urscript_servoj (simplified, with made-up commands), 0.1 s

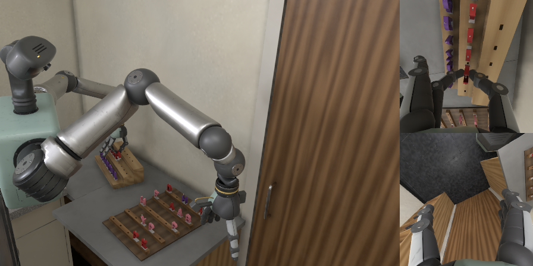R joints 128 -11 112 97 72 35 95, 501 -451 1297, 0 0 -100, 0 100 0, 126, tips 0 -75 145, 23 74 147, 0 74 147, -23 74 147. L joints 84 72 -110 69 -69 8 -84, 438 615 994, -7 -1 -100, 99 12 -7, 5, tips 0 12 144, 23 -83 144, 0 -10 146, -23 -84 143. Torso joints 931. Base. Camera 101 -1130 2006, 38 81 -45, 92 -40 5
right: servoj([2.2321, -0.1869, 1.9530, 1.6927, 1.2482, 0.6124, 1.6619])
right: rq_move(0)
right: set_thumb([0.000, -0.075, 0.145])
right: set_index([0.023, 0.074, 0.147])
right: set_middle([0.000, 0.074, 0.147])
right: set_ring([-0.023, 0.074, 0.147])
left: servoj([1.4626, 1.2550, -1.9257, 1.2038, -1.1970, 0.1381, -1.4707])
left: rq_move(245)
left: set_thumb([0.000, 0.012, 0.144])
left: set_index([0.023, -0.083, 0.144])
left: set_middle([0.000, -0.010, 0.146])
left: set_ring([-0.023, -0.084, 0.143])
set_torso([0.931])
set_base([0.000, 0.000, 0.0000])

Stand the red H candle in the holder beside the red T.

left: servoj([1.4561, 1.2481, -1.9267, 1.1934, -1.1938, 0.1463, -1.4734])
left: rq_move(255)
left: set_thumb([0.000, 0.004, 0.141])
left: set_index([0.023, -0.087, 0.140])
left: set_middle([0.000, 0.004, 0.140])
left: set_ring([-0.023, -0.088, 0.139])
set_base([0.000, 0.000, -0.0003])
